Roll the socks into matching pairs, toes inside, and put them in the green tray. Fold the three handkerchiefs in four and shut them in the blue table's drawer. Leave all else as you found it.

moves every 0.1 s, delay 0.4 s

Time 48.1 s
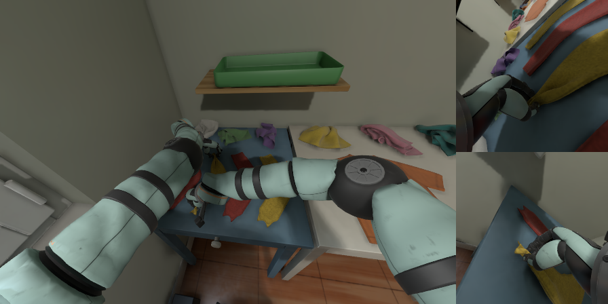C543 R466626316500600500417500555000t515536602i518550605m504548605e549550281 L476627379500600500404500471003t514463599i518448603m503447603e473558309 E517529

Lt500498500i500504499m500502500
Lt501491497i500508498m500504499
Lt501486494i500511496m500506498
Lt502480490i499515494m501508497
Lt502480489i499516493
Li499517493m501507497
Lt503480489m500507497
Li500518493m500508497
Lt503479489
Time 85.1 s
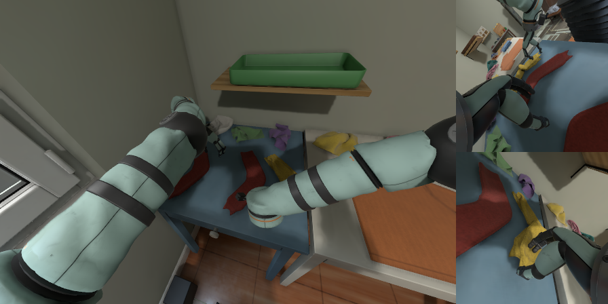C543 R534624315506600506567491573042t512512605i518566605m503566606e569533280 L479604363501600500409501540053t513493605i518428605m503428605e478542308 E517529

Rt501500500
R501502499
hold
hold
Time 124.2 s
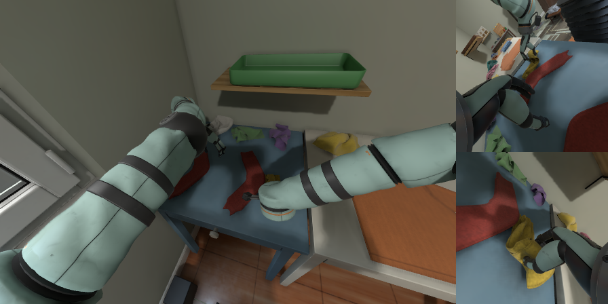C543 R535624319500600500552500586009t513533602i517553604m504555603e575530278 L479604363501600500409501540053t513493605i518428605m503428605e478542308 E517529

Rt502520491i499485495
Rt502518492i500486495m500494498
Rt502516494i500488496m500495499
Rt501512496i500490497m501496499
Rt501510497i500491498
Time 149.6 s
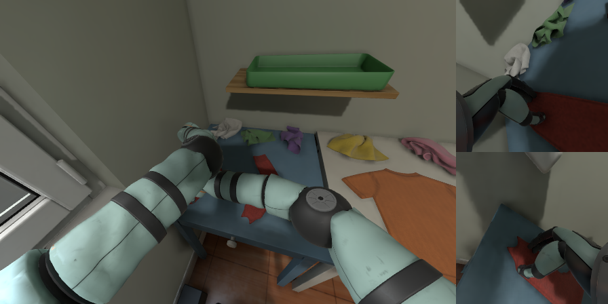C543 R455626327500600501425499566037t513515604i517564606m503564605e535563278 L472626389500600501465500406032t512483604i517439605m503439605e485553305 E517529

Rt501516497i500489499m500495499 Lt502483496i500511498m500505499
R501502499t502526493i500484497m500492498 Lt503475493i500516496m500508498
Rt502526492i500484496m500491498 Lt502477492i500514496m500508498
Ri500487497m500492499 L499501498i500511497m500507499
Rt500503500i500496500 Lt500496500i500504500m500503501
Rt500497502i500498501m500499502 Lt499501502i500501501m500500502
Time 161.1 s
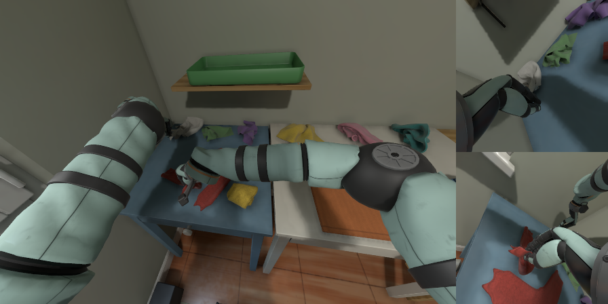C543 R463602324492599507426489566000t514538603i519548605m504545604e552544281 L423601394500600500476500403000t512465604i518458605m503459605e455538314 E517529

L494498499500499500500 B499496497
L496498499 B500497498
L498498498
L500498498
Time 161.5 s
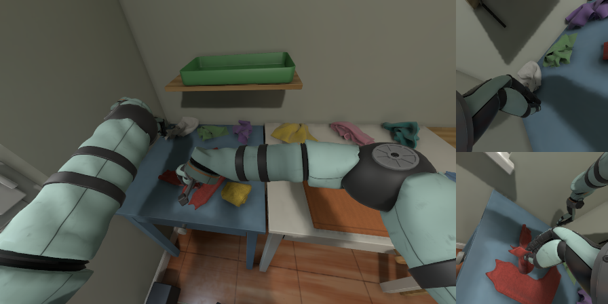C543 R463602324492599507426489566000t514538603i519548605m504545604e551544281 L418601394500600500477500403000t512466604i518458605m503459605e450539314 E517529

hold
hold
hold
L501498496
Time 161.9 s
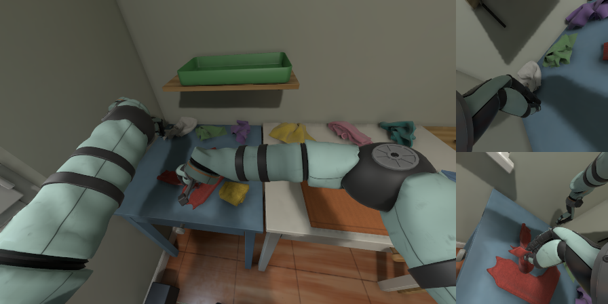C543 R463602324492599507426490566000t514538603i519548605m504545604e552544281 L416601395500600500478500403000t512466604i518458605m503459605e450539314 E517529

L502498494e503505501
L502499492t501499499i500501500m500499500e506506500
L502500490500501500500t500501500i500497500m500497500e507506500
L503500487t501507500i500492500m500491500e511505499
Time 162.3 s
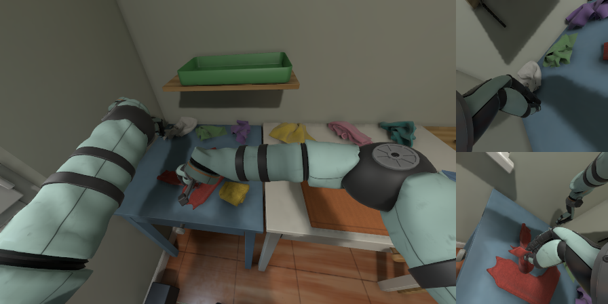C543 R463602324493599507426490566000t514538603i519548605m504545604e552544281 L416601394500600500478500403000t512466604i518458605m503459605e450539314 E517529

L503500484t501502501i500494501m500495501e514505499
L504499483500501500500t501507501i500491500m500492501e513502498
L504500481t500502500i500497499m500498500e512500498
L504501480499501500500t500507500i500493499m500493500e512502498
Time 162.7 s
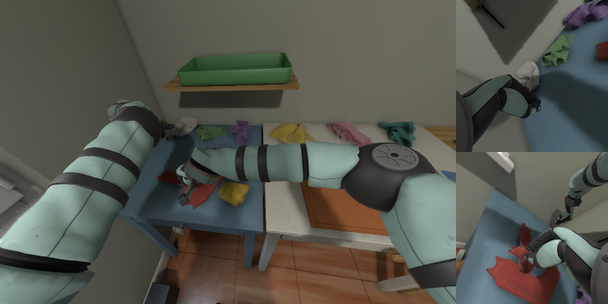C543 R463602324493599507426490566000t514538603i519548605m504545604e552544281 L417602390500600500477500403000t512467604i518456606m503456605e455540314 E517529

L504502480499502500500t500501500i500499500m500499500e513507498
L504502480t500506500i500494500m500494500
L504503479500501500500t500502500i500498500m500498500
L504502479t500507500i500493500m500493500
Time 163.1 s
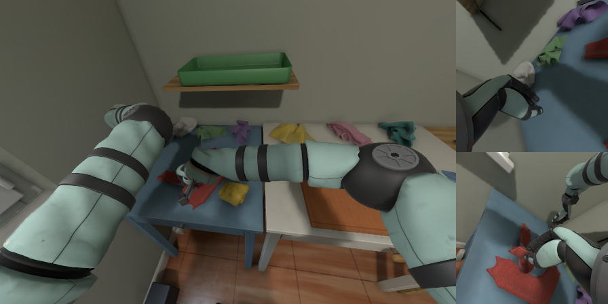C543 R463602324493599507426490566000t514538603i519548605m504545604e552544281 L419603383500600500476500403011t513472604i518449605m503449605e462539313 E517529

L504502480499501500500t500501500i500499500m500499500
L504503481499501500500t500506500i500494500m500494500
L504505481t500502500i500499500m500499500
L505508479t500507500i500493500m500493500
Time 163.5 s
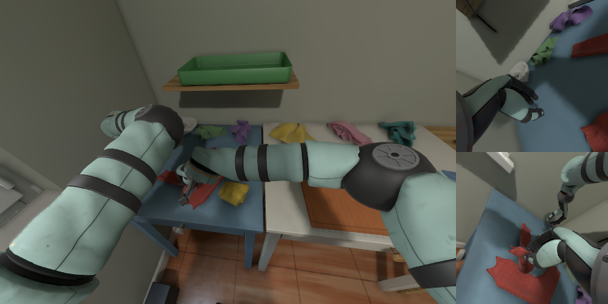C543 R463602324493599507426490566000t514538603i519548605m504545604e552544281 L420605374500600501474501404020t513477604i518444605m503444606e467539311 E517529

L505510477500501500500t500501500i500499500m500499500
L505511477t500506500i500494500m500494500
L505512478499501500500t500501500i500499500m500499500
L504513481t500507500i500494500m500494500e503504499
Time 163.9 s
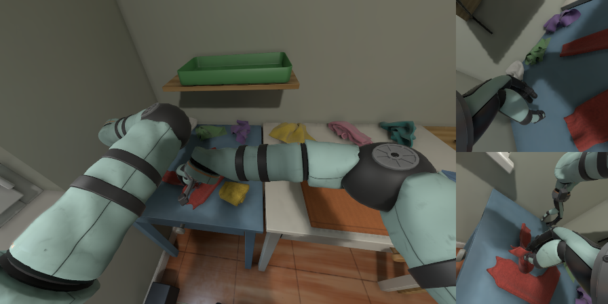C543 R463602324493599507426490566000t514538603i519548605m504545604e552544281 L422608366500600500473500404029t512481605i518440606m503440606e471538310 E517529

L504514484t500502500i500499500m501499500e499500500
L502513489t500507500i500494500m501494500e495499502
L501511494t500507500i500493500m500493500e496501502
L501510497e497506502
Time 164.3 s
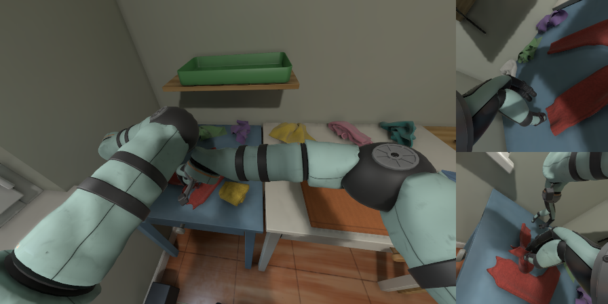C543 R463602324492599507426490566000t514538603i519548605m504545604e552544281 L424614357500600500472500404037t512485605i518436606m503436606e474540309 E517529

L501510498e497509502
L501509498e496507502
L500507499e495504502
L500507499e495505502
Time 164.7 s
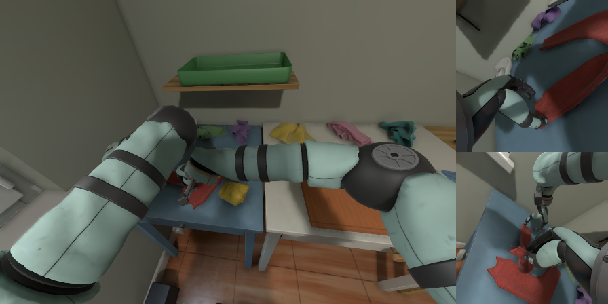C543 R463602324493599507426490566000t514538603i519548605m504545604e552544281 L424621354500600500472500404052t512492605i518428606m503428606e473540309 E517529

L501506499e497506502
L501504499e496503502
L501502499e495499502
hold
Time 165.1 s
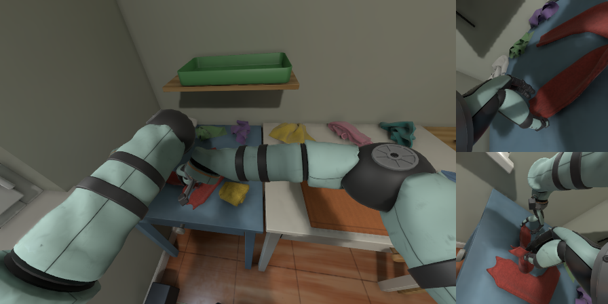C543 R463603324493599507426490566000t514538603i519548605m504545604e552544282 L424625354500600500471500404054t512494605i518427606m503427606e471542310 E517529

Lm501499500
hold
Lt501501500
Lt501500500m500500501
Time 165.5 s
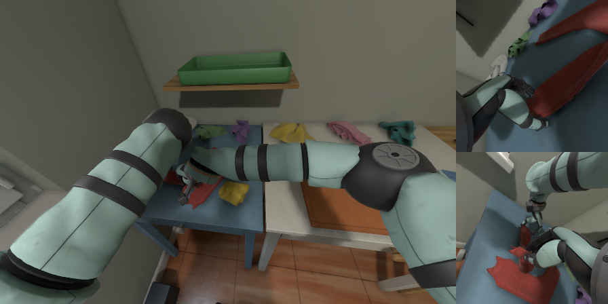C543 R463602324492599507426489566000t514538603i519548605m504545604e552544282 L424626354500600500472500404054t512494605i518427606m503427605e470540311 E517529

Lt501499500
Lt501487499i499507500m500504500
Lt502475497i499515499m500508499
Lt502469493i499520497m500512498
L500501498t502473492i500521496m500513498
Lt501488496i500514497m500510499
Lt500499500i500504499m500505500
Lt499511504i500495501m500498501
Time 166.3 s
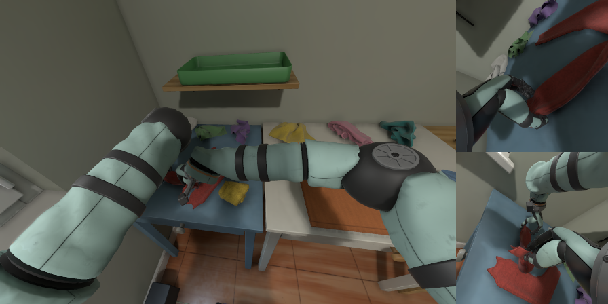C543 R463602324492599507426490566000t514538603i519548605m504545604e552544282 L424626354500600500472500404034t514480604i517434605m504432605e470540311 E517529

Lt498520505i500489502m500493502
Lt498521505i500487503m500492502
Li501487502m500491502
Lt499511501i501489501m500493501
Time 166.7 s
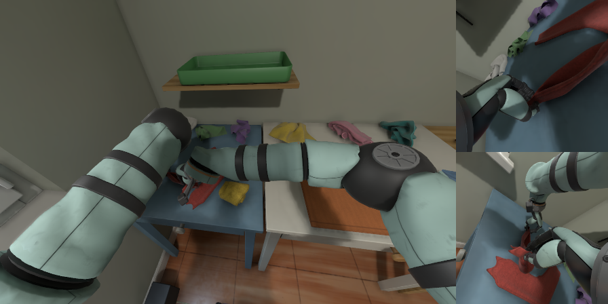C543 R463602323493599507426490566000t514538603i519548605m504545604e552544281 L424626354500600500472500404006t515463599i517448603m504443603e470541311 E517529

Lt500508501i501491501m500495501
Lt500508500i500494500
hold
Lt500502500i500496500
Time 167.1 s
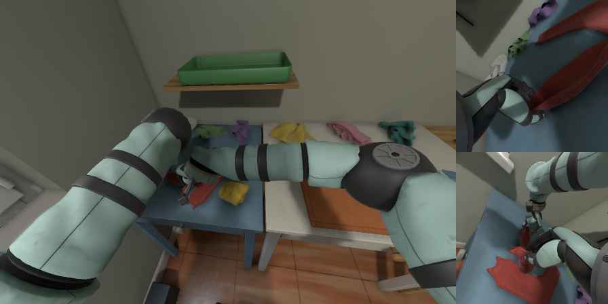C543 R463602324492599507426489566000t514538603i519548605m504545604e552544282 L424626354500600500472500404034t513483604i518437605m504435605e470540311 E517529

Lt500497500i500504500m500503500
Lt500495500
hold
Li500505500
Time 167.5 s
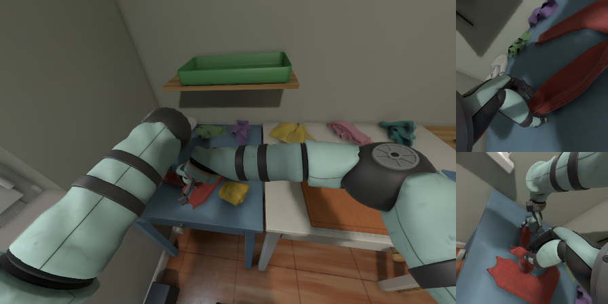C543 R463602324492599507426490566000t514538603i519548605m504545604e552544282 L424626354500600500472500404045t513489604i518430605m504434605e470540311 E517529

Lt500499500i500501500m500501500
Lt501486498i499509499m500504499
Lt502474494i499517497m500508498
Lt503467489i499522495m500511497
Lt503473489i500520494m500511497
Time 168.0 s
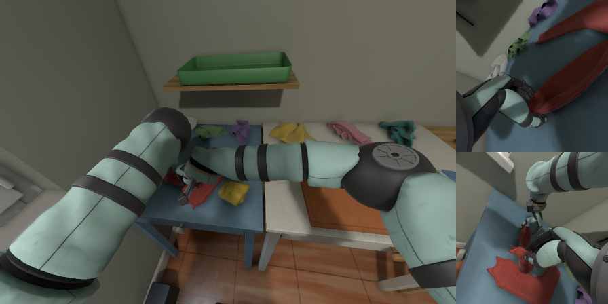C543 R462602324492599507426490566000t514538603i519548605m504545604e551544282 L424626354500600500472500404041t513488605i518433605m504436605e470540311 E517529

Lt501489497i500510498m500508499
Lt500500502i500504500m500503501
Lt499502502i500502500m500501501
Lt499505502i500500501m500499501
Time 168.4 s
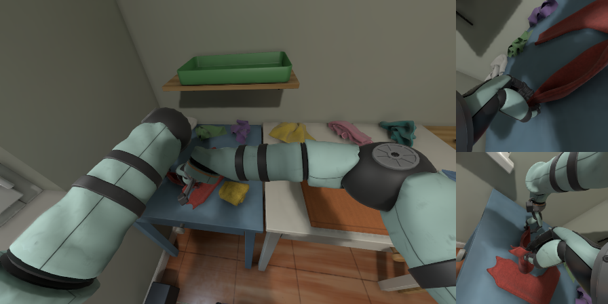C543 R463602323493599507426490566000t514538603i519548605m504545604e552544281 L424626354500600500472500404003t514463599i517448603m504446603e470541311 E517529

Lt499511503i500496501m500496501
Lt499514503i500494501m500494501
Li500493502
Lt499509502i501493502m500495502
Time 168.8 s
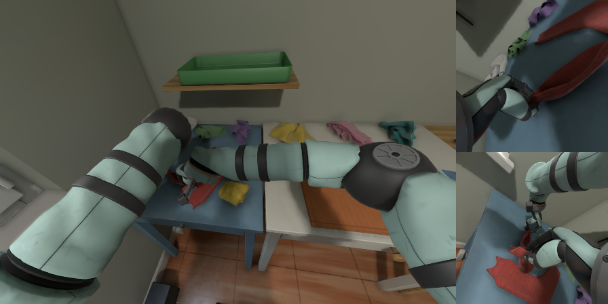C543 R463602324492599507426490566000t514538603i519548605m504545604e552544282 L424626354500600500472500404005t514466601i517449604m504448604e470541311 E517529

Lt499505501m500497501
Lt500498500i500499500m500499500
Lt501491498i500503499m500502499
Lt501486497i500507498m500504499
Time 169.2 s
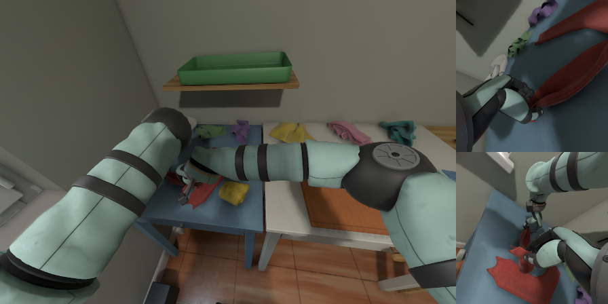C543 R463602324492599507426489566000t514538603i519548605m504545604e552544282 L424626354500600500472500404020t513476604i517445605m504443605e470540311 E517529

Lt502480494i500511497m500506498
hold
Lt501487495i499509497m500506499
Lt502486494i499510497m500505499
Lt502483492i499513496m500506499
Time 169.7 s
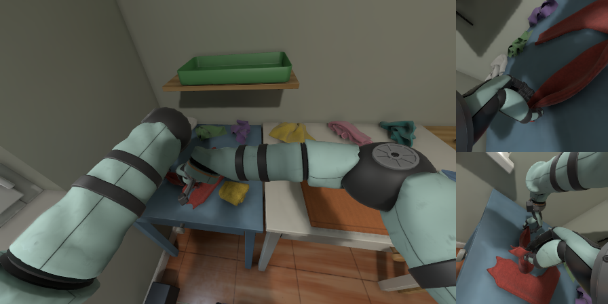C543 R463602324492599507426490566000t514538603i519548605m504545604e552544282 L424626354500600500472500404015t513472603i518446604m504444604e470540311 E517529

Lt503480490i499516494m500507498
Lt503479489i499517493
Lt503477488m500507497
Li501518493
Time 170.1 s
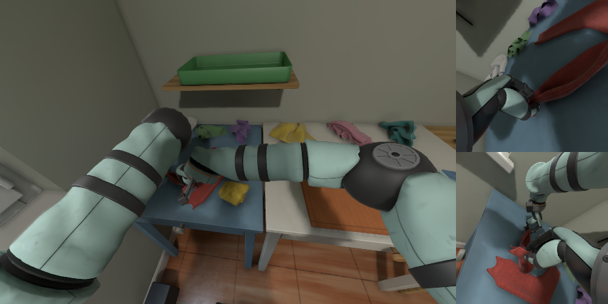C543 R463602324492599507426490566000t514538603i519548605m504545604e552544282 L424626354500600500472500404003t514465602i517450604m503449603e470541311 E517529

hold
Lm501507497
Lt505476487i502519492
hold
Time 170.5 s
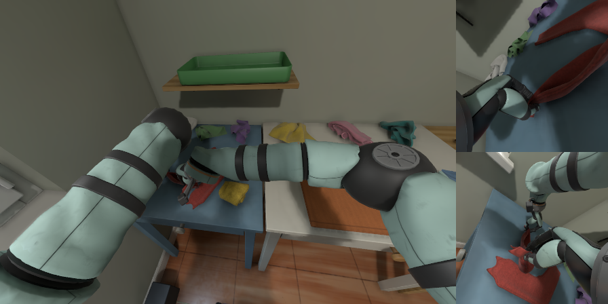C543 R462602324492599507426490566000t514538603i519548605m504545604e552544282 L424626354500600500471500404002t512465602i514450604m503451603e470541311 E517529

hold
Lm500508497
Lt502475487
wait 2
L501497499500501500500t503474486m501508496
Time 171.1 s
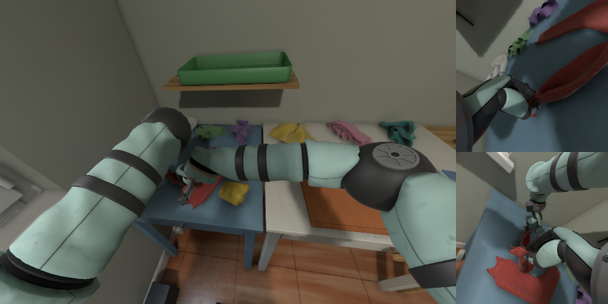C543 R463602324492599507426490566000t514538603i519548605m504545604e552544282 L424626354500600500472500404001t514465603i521452605m503451604e470540311 E517529

R501497499 L500492500i496518492e504504499
R501496498 L499485502500501500500e507505498
R501495498 L500479503500502500500e504498498
R501495498499499500500 L500475503500503500500i500520491e503495498
R501495498 L499473504500503500500m500508497e502493498
R501496498500499499500 L500474506500503500500e502495499
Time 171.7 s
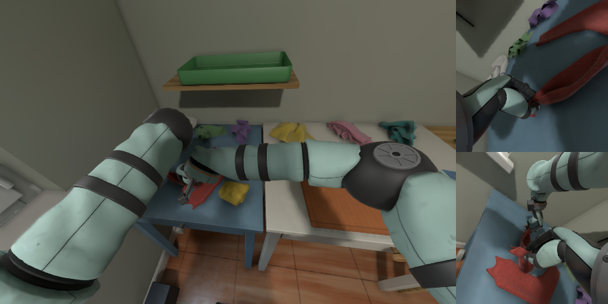C543 R463602323493599507426490566000t514538603i519548605m504545604e552544281 L424623355500600500471500404001t512465603i517451605m504452604e472541310 E517529

R501496499500499499500 L501476507500504500500t505474486e501496499
R501496499 L503480508500505500500m501508496e501500500
R501496498499499499500 L505482510501506500500e499499500
R502497498499498499500 L510484513501509500500t505473485
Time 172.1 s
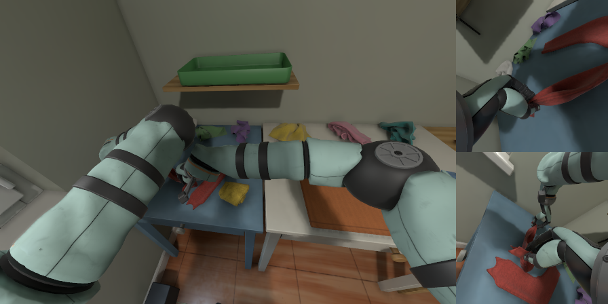C543 R463601324493600506425490566000t514538603i519548605m504545604e552543282 L424614357500600500467500406001t512465603i517451605m503452604e472539310 E517529

R502496499499498499500 L513483517500512500500
R502497498499498499500 L517485519500514500500e495505503
R502497498499498499500 L519486520501515500500
R502497498499498499500 L521488520501516500500
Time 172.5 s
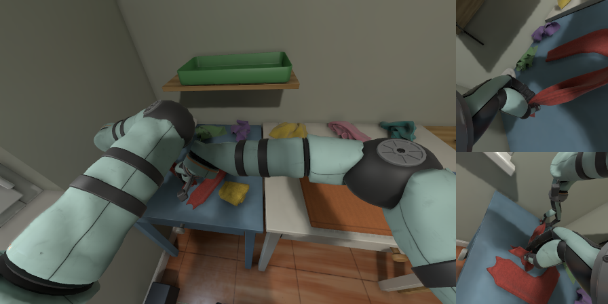C543 R463599323494600505423492564000t514538603i519548605m504545604e552542281 L426606363500600500457500410000t512465603i517451605m503452604e472536309 E517529

R502497499499497498500 L522490519500516500500
R502498498 L522493516500514500500
R502498498499498499500 L522496512501513500500i500521490
R503499498 L526498510501514499500
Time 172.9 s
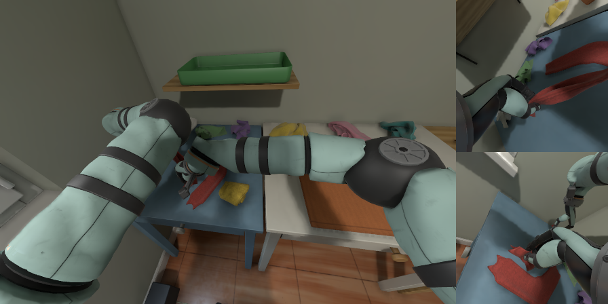C543 R464599323496600503421495562000t514538603i519548605m504545604e552542281 L434600372500600500437500422000t513465603i517451605m503452604e470536310 E517529

R503500498499499499500 L531500508500514499500
R503500498500498499500 L534500506501514500500e499503501
R503501497500498499500 L536501505501514500500e500503500
R503501497 L538500504500514499500e498505501
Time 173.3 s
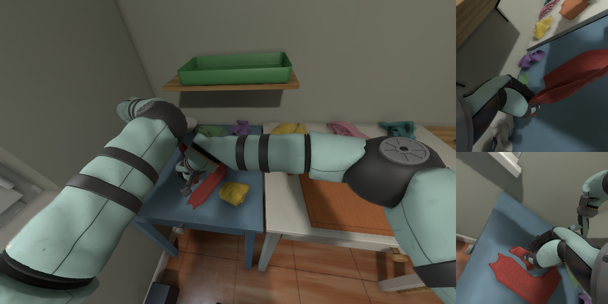C543 R464599323498600502419497559000t514538603i519548605m504545604e552541281 L444599378500600500422499438000t513465603i516451605m503453604e468538311 E517529

R503502497499499499500 L537501502500513500500e499506502
R503501498 L533500501501512500500e499506502
R502501498500499500500 L529500501501510499500e498508501
R502500498500499500500 L522500500500507499500m500508497e496508501
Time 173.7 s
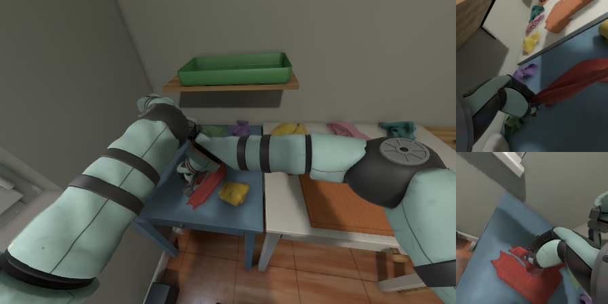C543 R465600323499600501418499557000t514538603i519548605m504545604e552542281 L458600381500600500411499454000t513465603i516451605m503453604e469538311 E517529

R502500498 L514499499500504500500
R501499498 L507499498
hold
hold
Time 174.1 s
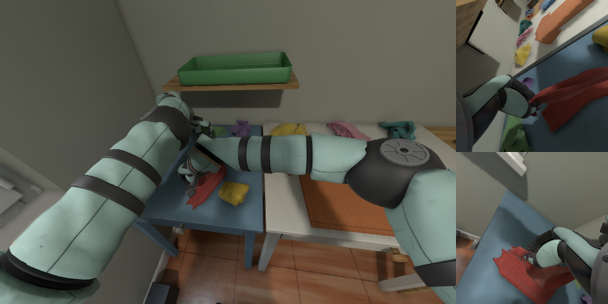C543 R466601322500600500417500556000t514538603i519548605m504545604e552542281 L472601383500600500405500470000t514465603i516450605m503454604e469540311 E517529

hold
Lt503473485
hold
R501498498
R502498498 L501498498500501500500
hold
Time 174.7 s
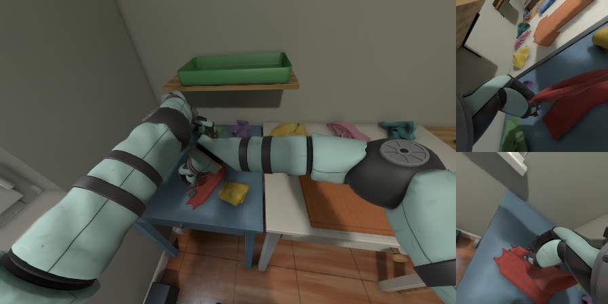C543 R466601322500600500417500556000t514538603i519548605m504545604e553543281 L474601383500600500404500471000t514464603i516450605m503455604e470540310 E517529

L500498498i500522490
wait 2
Lt502473485
Lm501507496
hold
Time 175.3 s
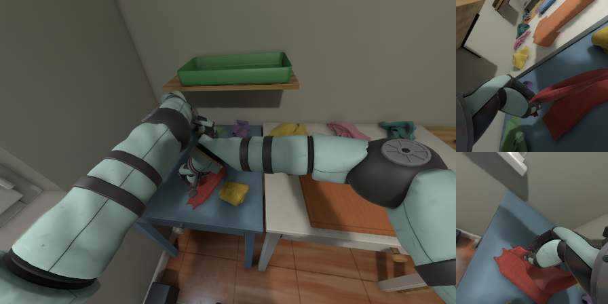C543 R467601322500600500417500556000t514538603i519548605m504545604e553542281 L474601383500600500404500472000t514464603i517450605m503455604e469540311 E517529

Li497523489
R502500498 L503499498
R505503497500501500500 L506502497
R508507497500502500500 L509506497
R511510497500503500500 L511510497
R510512497500503500500 L511511498e502516500
R507512497 L508511498e501517500
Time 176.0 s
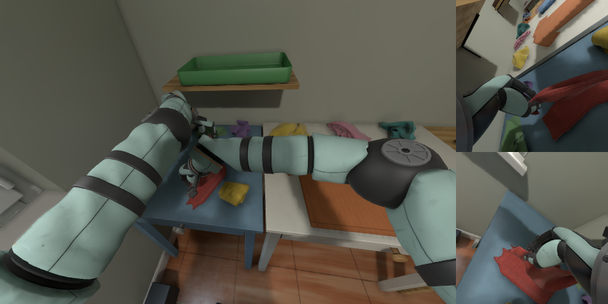C543 R467601322500600500417500556000t514538603i519548605m504545604e553543281 L475602383500600500404500472000t516464603i519450606m503455603e470541311 E517529

R503511498 L503511498e498517501
R499510499 L499510499e495515501
R496510499 L497509499e493514502
R495509500500499500500 L494509500e490514502
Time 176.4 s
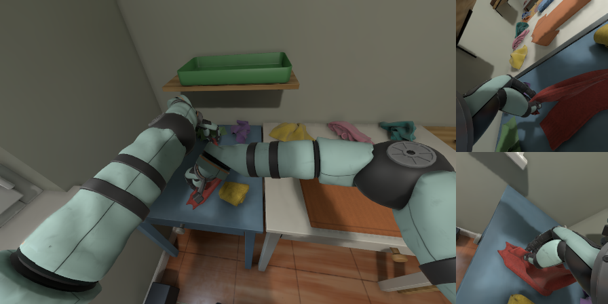C543 R471607321500600500419500559000t514538603i519548605m504545604e557545282 L479607383500600499404500472000t516464603i519450606m503455603e472546310 E517529

R495509501 L494509500e489514503
R494509500501498500500 L494509500e488515502
R494509500 L494508500e488515502
R495509500500499500500 L494509500e487514501
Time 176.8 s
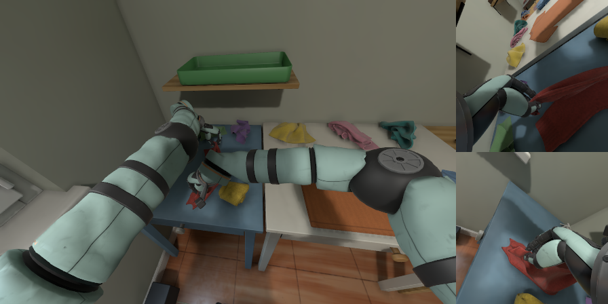C543 R470612321500600500419500559000t514538603i519548605m504545604e555548282 L478612383500600499404500472000t516464603i519450606m503455603e471550311 E517529

R496510500 L495510499
R496510500500499500500 L495509499
R496510500 L496509499
R496509500 L497509499
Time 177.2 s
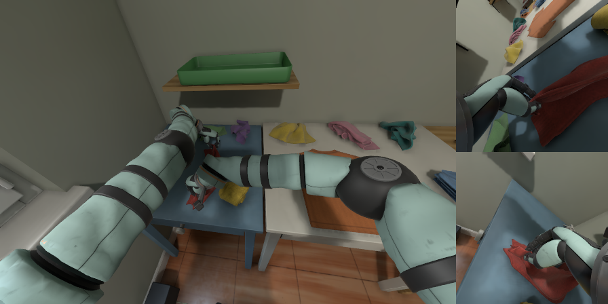C543 R467617322500600500418500557000t514538603i519548605m504545604e551552281 L476617384500600499404500472000t516464603i519450606m503455603e467556311 E517529

R497507500 L496507499
R498505499501499500500 L498504499
L499502498
hold
